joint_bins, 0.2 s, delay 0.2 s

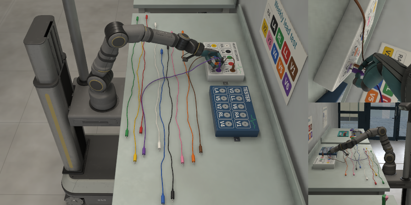R joints 13 15 30 102 -99 28 34, 620 36 920, 55 -67 -50, 79 62 4, 1, tips 14 29 90, 15 48 92, 5 37 53. Torso joints 358. Base. Camera 333 -1155 1917, -1 69 -72, 100 1 -1

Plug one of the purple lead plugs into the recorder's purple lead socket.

128 130 127 129 122 129 134 0 128 128 128 128 128 128 128 128 128 128 128 128 128
